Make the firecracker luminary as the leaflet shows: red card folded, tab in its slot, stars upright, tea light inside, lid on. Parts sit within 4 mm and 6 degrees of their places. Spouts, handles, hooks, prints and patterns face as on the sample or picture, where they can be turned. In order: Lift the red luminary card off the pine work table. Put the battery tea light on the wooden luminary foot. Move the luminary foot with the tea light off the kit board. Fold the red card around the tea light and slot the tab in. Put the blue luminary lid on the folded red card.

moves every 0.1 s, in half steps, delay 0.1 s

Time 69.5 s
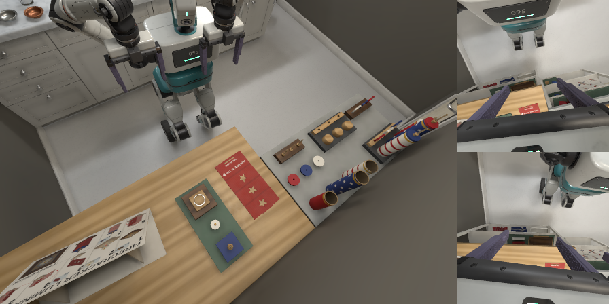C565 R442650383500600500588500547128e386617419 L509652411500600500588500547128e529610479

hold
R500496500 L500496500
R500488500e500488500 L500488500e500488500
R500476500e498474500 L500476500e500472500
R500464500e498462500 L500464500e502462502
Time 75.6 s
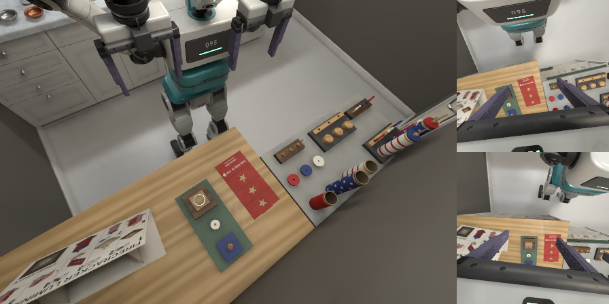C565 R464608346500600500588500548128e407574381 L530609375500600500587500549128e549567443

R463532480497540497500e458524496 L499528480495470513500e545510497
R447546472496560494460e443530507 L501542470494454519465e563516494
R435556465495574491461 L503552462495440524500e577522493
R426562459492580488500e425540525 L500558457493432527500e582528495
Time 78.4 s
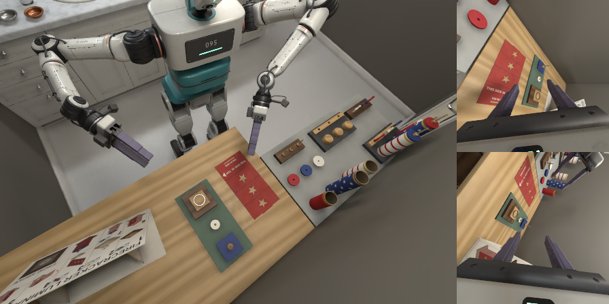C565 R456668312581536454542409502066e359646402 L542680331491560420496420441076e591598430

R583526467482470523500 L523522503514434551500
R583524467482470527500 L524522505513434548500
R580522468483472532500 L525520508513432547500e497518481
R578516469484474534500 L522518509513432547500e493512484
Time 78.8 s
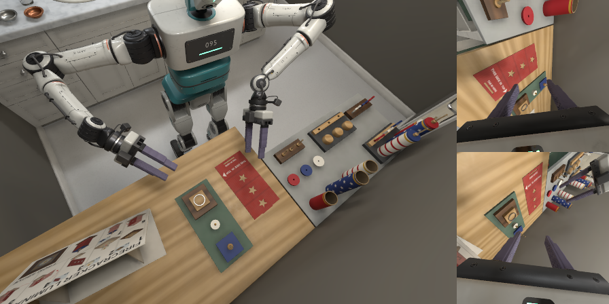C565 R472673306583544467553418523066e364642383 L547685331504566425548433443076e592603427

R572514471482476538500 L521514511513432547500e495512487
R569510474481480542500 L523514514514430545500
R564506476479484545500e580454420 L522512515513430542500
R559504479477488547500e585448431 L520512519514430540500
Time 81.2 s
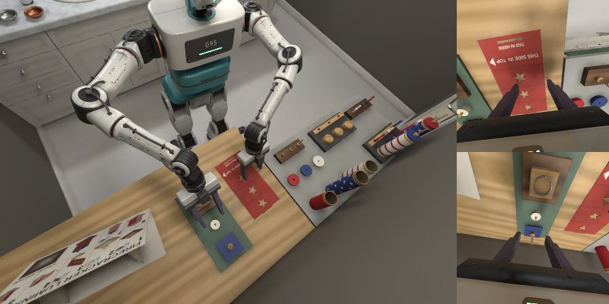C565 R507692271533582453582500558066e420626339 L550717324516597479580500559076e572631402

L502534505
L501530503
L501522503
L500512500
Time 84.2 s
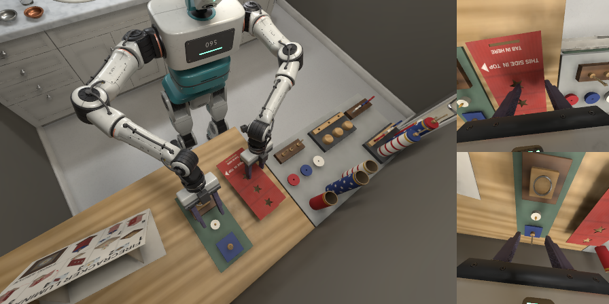C565 R507692271533582453582500558066e420626339 L552705321516597481576500565065e570626402

L510432471500486500500
L507454479500490500500
L503472486
L502486494498498499500
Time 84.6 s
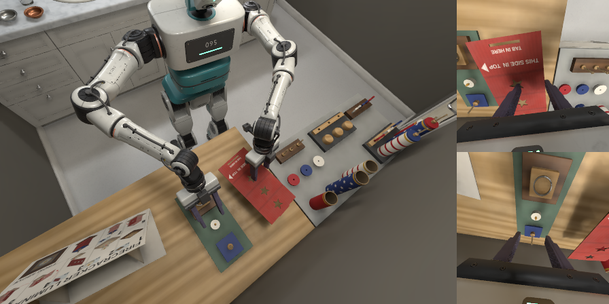C565 R507692271533582453582500558066e420626339 L553694316518597482571500570065e563624400

hold
hold
hold
R503514499
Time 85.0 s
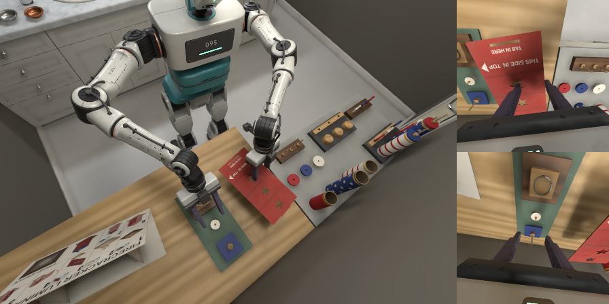C565 R507692271533582453582500558066e420626339 L554693316518597482571500570065e563624400

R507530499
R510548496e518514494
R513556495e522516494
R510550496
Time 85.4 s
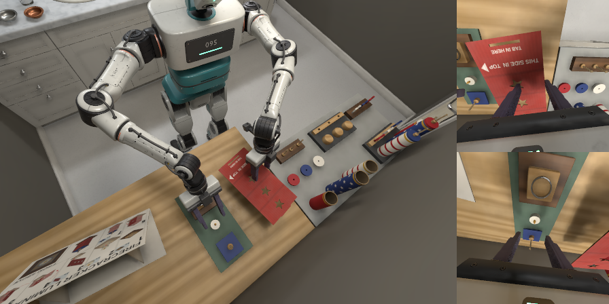C565 R509701270533582453582500558066e423629338 L554693316518597482571500570065e563624400

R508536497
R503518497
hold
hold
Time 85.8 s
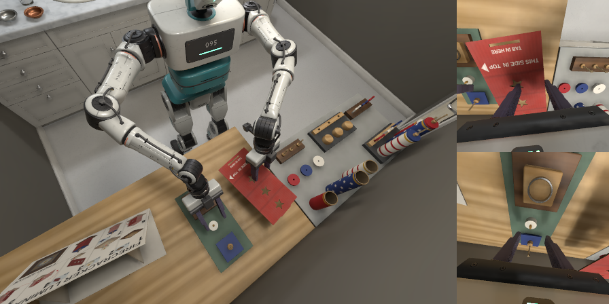C565 R510706270533582453582500558066e425631338 L554693316518597482571500570065e563624400

R499500502
R498498499
R493492495500498500500
R489484491
R483488484
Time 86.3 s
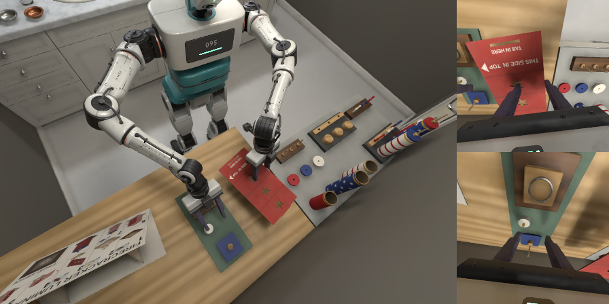C565 R509705269533582454581500559066e423631338 L554693316518597482571500570065e563624400

R478498480
R480518481
R485534483
R494544489
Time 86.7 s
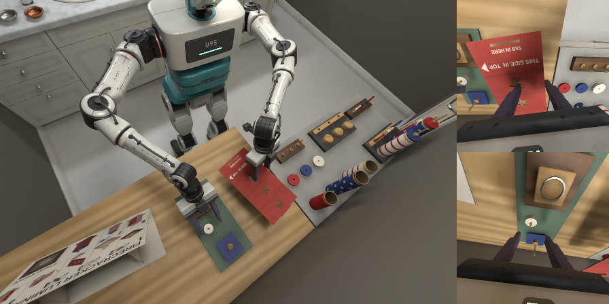C565 R505707266534582454581500559066e422633338 L554693316518597482571500570065e563624400

R500548494
R502544494e514518497
R504536495e513510499
R503524499
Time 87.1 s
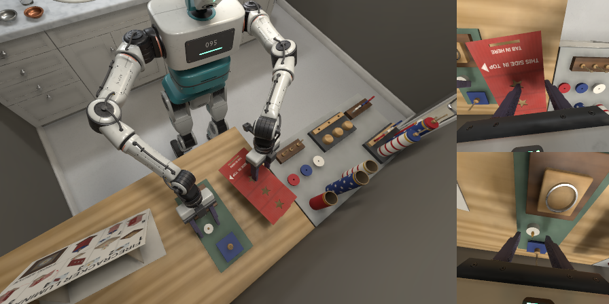C565 R505716264533582454581500559066e425637337 L554693316518597482571500570065e563624400

R500512500
R500504500
hold
hold
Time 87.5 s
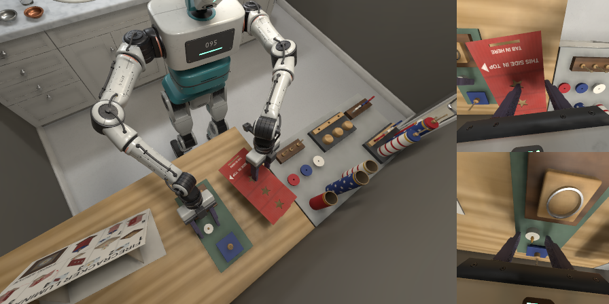C565 R505719264533582454581500559066e425638337 L554693316518597482571500570065e563624400

R500498500500500500463
R500500500
hold
hold
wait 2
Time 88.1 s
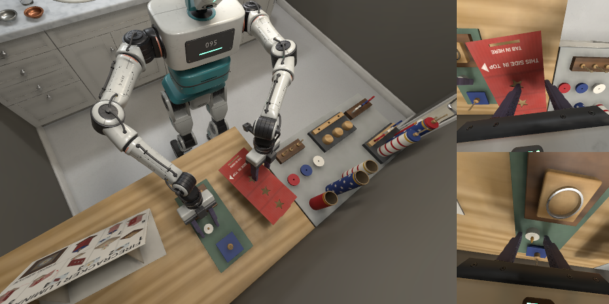C565 R505719264533582454581500559037e425638337 L554693316518597482571500570065e563624400

hold
hold
hold
R500500500500500500490
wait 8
R500490500
R500480500
R498464506
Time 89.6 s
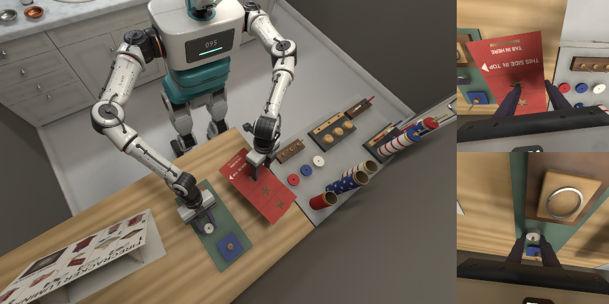C565 R505718264533582454581500559035e425638337 L554693316518597482571500570065e563624400

R493452517
R485452537
R478462560e444466516
R469480580
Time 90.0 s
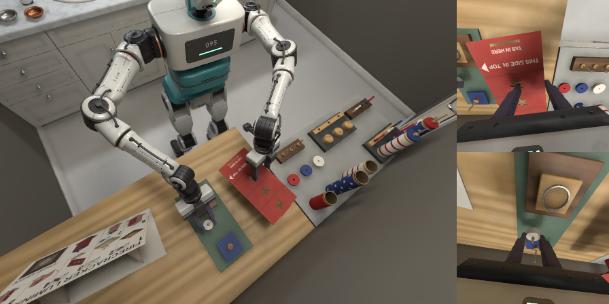C565 R502708270533582453581500559035e416631339 L554693316518597482571500570065e563624400

R465492591
R468502582
R477506562
R486510535
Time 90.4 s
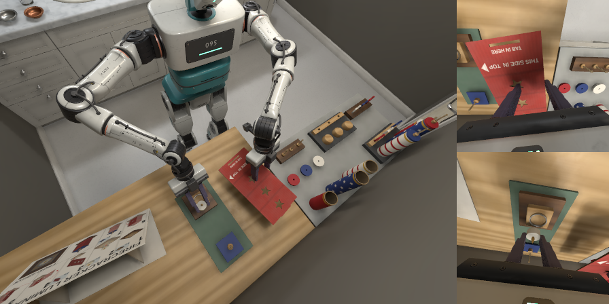C565 R496706286534582453581500559035e406630343 L554693316518597482571500570065e563624400

R493508517
hold
hold
hold
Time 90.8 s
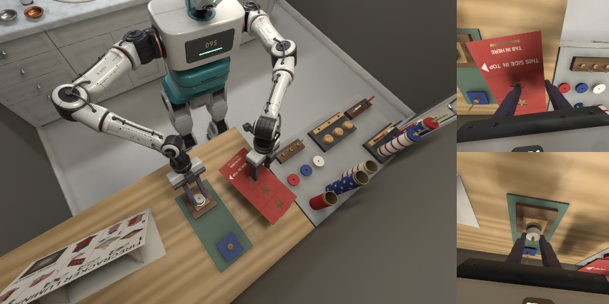C565 R494708291533582454581500559035e403631344 L554693316518597482571500570065e563624400

R500504500
R500506500
R499510502
R499512502
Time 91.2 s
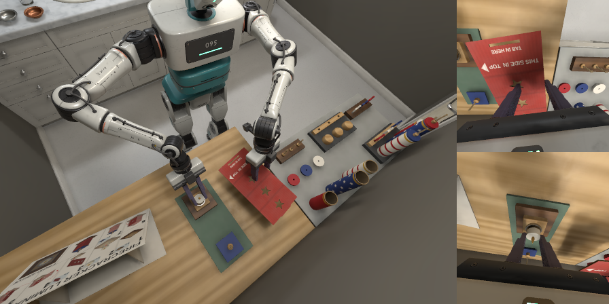C565 R494709291533582454581500559035e403631344 L554693316518597482571500570065e563624400

R500512500e503496499
R500512500
R499510502
R500506500500500500540
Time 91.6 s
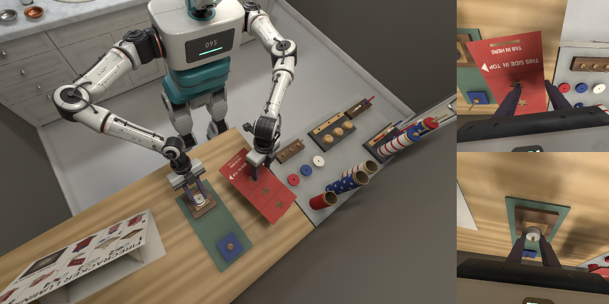C565 R494711291533582453581500559035e404631344 L554693316518597482571500570065e563624400

R500504500500500500540
R500504500500500500540
R500504500500500500540
R500502500500500500536
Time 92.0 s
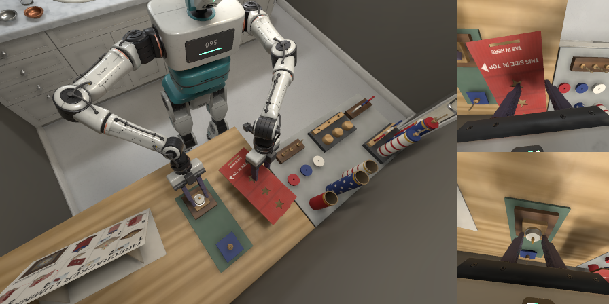C565 R494712291534582453581500559069e404632344 L554693316518597482571500570065e563624400

hold
hold
hold
hold
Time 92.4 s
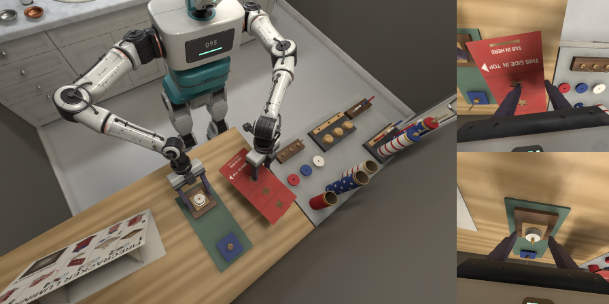C565 R494712291533582453581500559084e404632344 L554693316518597482571500570065e563624400

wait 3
R501508498
R501516498
R500520500
R499518502500500500460
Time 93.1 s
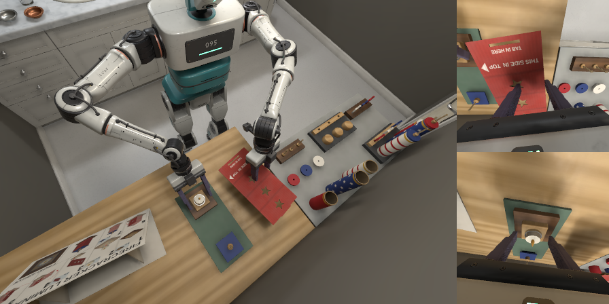C565 R494714291534582453581500559084e404632343 L554693316518597482571500570065e563624400

R500512500500500500460
R500506500500500500460
R500502500500500500460
R499502502500500500490
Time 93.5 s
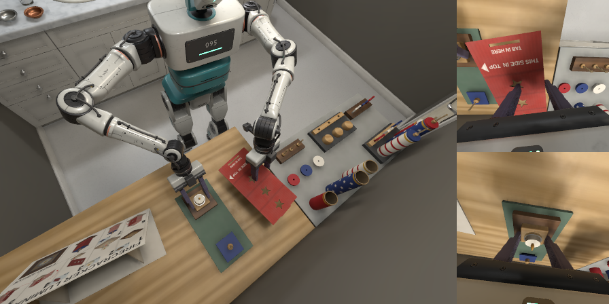C565 R494716291533582453581500559065e405633343 L554693316518597482571500570065e563624400

R499502502500500500490
R499502502500500500490
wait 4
R500494500
R499486502
R497472512
R493466527500502500500
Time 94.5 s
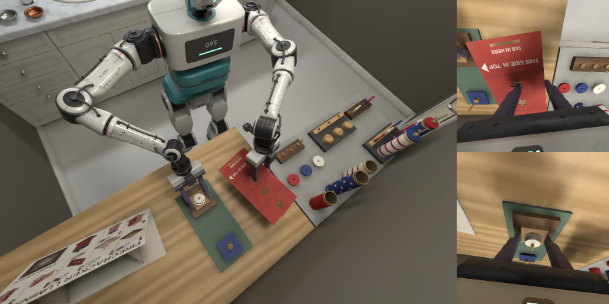C565 R494715291533582454581500559064e404633343 L554693316518597482571500570065e563624400

R490470552500506500500
R487480575500510500500 L500500500
R496490594500514500500e495496502
R507498604500518500500e524494488
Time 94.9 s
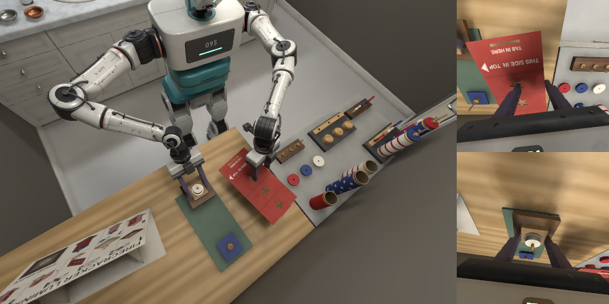C565 R492709302531582452584500555064e400632346 L554693316518597482571500570065e563624400

R523504607500522500500e561496473
R538506602502526501500e599502463
R548510593502528501500e625508463
R551512581500528500500e632516472
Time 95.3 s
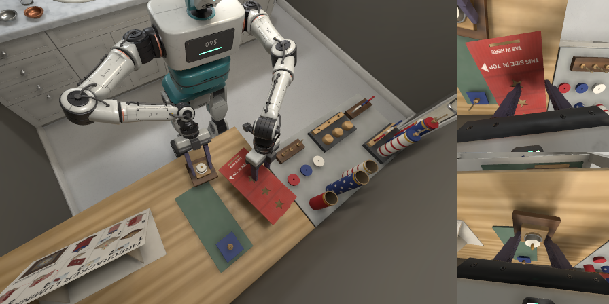C565 R496710325523582447592501540064e412631340 L554693316518597482571500570065e563624400

R543520563499522497500e614520486
R532528543499514497500
R516530524501508498500
R505528509
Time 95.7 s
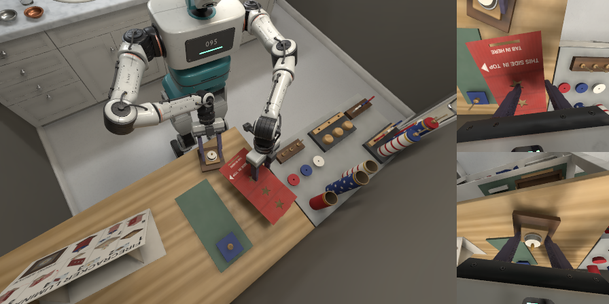C565 R505714339514581444597500524064e437636337 L554693316518597482571500570065e563623400

R500518500
R500508500500500500525
R500502500
hold
